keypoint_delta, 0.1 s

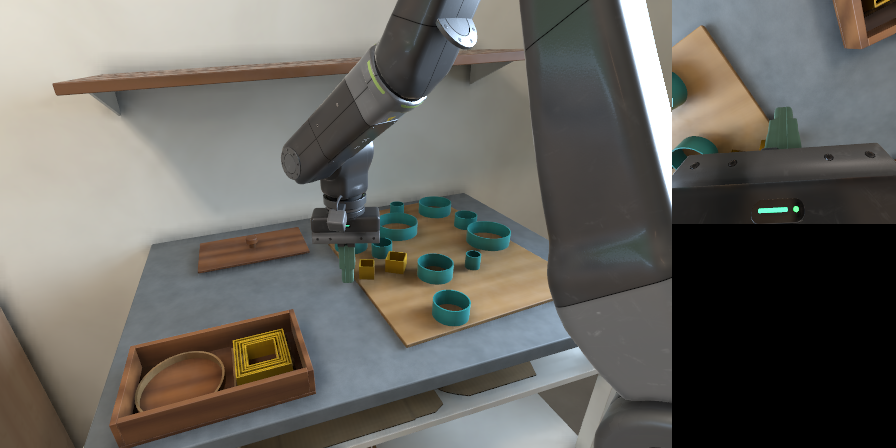R 2 366 569, -1 100 -1, -100 0 6, 0. Base. Camera 437, -2 42 91, 100 5 0

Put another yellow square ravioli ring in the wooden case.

R534501539506499499497500504
